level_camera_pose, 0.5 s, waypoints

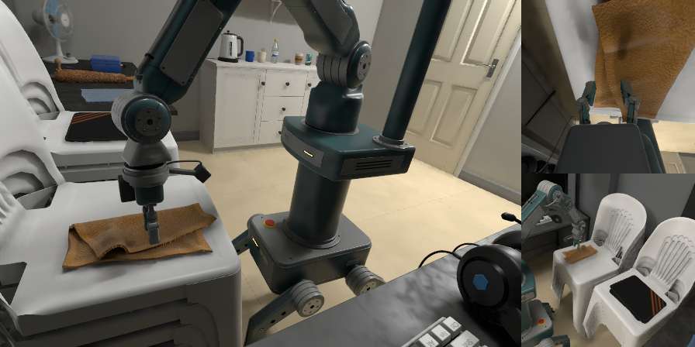R -155 331 406, 4 100 -8, -47 9 88, 36. Base. Camera 1054, 5 44 90, 99 -11 0
R461583351504600492453509588036 B500500500

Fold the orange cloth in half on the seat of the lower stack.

R460590353505600492452510587013
